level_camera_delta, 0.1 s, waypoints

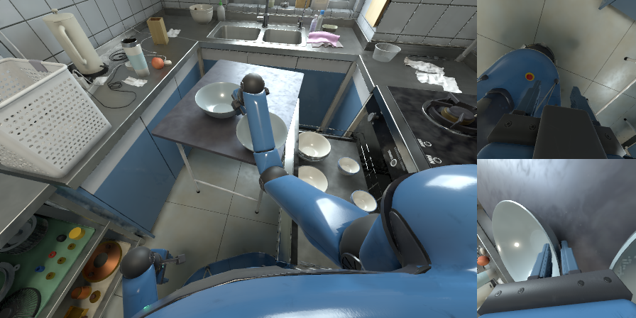R -2 491 649, -21 82 53, 51 55 -66, 21. L -266 751 62, 0 100 2, 0 -2 100, 60. Base. Head -15 53. Camera 878, 0 80 60, 100 0 0

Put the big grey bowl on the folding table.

R500503500501500501510 L500500501 B501500501 E501500
